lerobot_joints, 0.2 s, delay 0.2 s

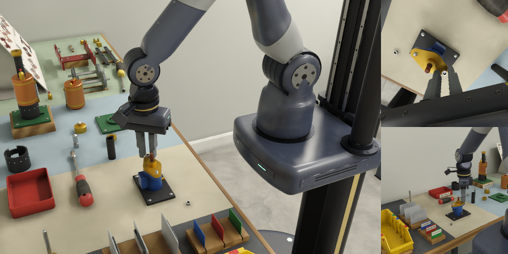R joints 5 33 106 0 42 -56, 429 -32 945, -1 0 -100, 77 -64 -1, 16. Torso joints 563. Base. Camera 667 758 1519, -35 -78 -52, -91 40 0
{"j1.pos": 5.2, "j2.pos": 32.7, "j3.pos": 105.7, "j4.pos": 0.3, "j5.pos": 42.0, "j6.pos": -55.7, "grip.pos": 15, "t1.pos": 562.6, "forward.pos": 0.0, "left.pos": 0.0, "turn_left.pos": 0.0}

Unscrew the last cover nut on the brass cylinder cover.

{"j1.pos": 5.1, "j2.pos": 32.5, "j3.pos": 106.0, "j4.pos": 0.1, "j5.pos": 41.6, "j6.pos": -5.3, "grip.pos": 15, "t1.pos": 562.6, "forward.pos": -0.1, "left.pos": 0.0, "turn_left.pos": 0.0}
